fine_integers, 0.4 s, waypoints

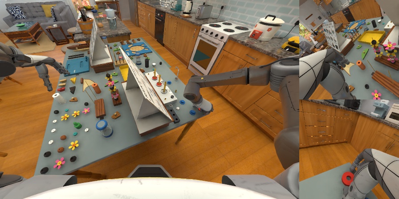R 531 -365 7, 27 -16 -95, -50 -87 1, 29, tips 15 19 122, 16 82 124, 7 47 80, -11 43 71. L 514 437 282, 0 0 -100, -100 0 0, 104, tips 9 10 133, 25 -112 135, 7 -113 135, -11 -113 131. Base. Head 0 50. Camera 132 1 592, 64 0 -77, 0 -100 0
53091,-36497,710,29154,-7737,4724,2927,1451,1892,12191,1634,8186,12389,689,4691,7998,-1091,4349,7146,51395,43709,28228,22194,-22189,-6,10370,877,989,13310,2490,-11247,13484,652,-11255,13531,-1135,-11314,13132,0,0,0,-13,8741

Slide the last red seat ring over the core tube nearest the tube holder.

53088,-36458,55,29170,-7737,4739,2939,1401,1893,12188,1619,8191,12386,691,4691,8008,-1090,4348,7155,51359,43724,28238,22203,-22198,-3,10370,877,989,13310,2490,-11247,13484,652,-11255,13531,-1135,-11314,13132,14,-1,3,-10,8741
